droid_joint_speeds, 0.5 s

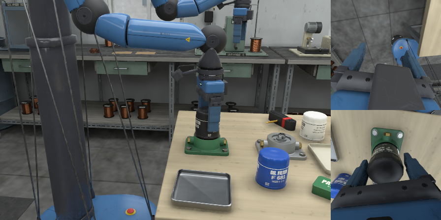R joints -19 15 71 0 -86 -16, 500 -76 84, 0 0 -100, -57 82 0, 82. L joints 32 18 97 0 -115 -32, 463 457 254, 0 0 -100, 0 -100 0, 94. Torso joints 845. Base. Camera 717 -828 398, -40 85 -34, 91 42 0

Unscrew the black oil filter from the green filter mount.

[0.00, 0.00, -0.01, 0.00, 0.00, 2.09, 0.12, 0.00, 0.00, 0.00, 0.00, 0.00, 0.00, 0.00, 0.000, 0.000, 0.000, 0.000]
